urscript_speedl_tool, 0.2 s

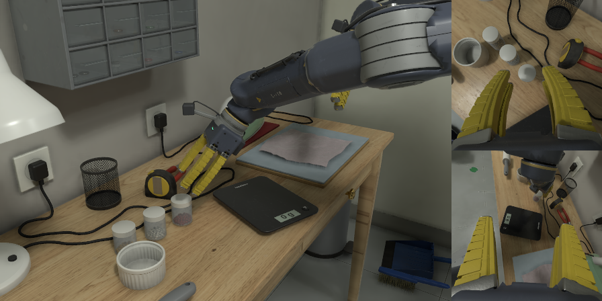R 191 274 949, -65 62 -44, -63 -13 76, 110. L -87 433 837, -61 79 -9, -14 0 99, 59. Camera 537, 0 40 92, 100 1 0

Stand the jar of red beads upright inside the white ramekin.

speedl(in_tool([0.000, 0.000, 0.000, 0.00, 0.00, 0.00]), a=5) # right
rq_move(0) # right
speedl(in_tool([0.002, 0.001, 0.018, 0.01, 0.00, -0.02]), a=5) # left
rq_move(120) # left
